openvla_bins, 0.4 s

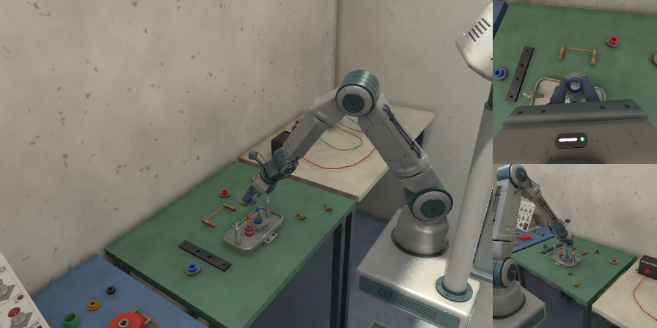R 4 112 1475, -54 56 63, 39 -49 78, 31. Base. Camera 970, -7 -86 -50

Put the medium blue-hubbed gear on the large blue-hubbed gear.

149 133 115 128 126 128 0 128 128 128
